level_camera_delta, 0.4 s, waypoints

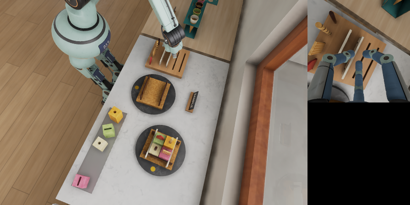R 166 822 697, 14 89 43, 94 1 -33, 22, tips 0 -19 147, 16 9 146, -16 10 147. Base. Camera 1734, 6 91 41, 100 -7 0

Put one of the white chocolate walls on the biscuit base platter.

R499544501500500500501t500499499i500500500m500500500 B500500500
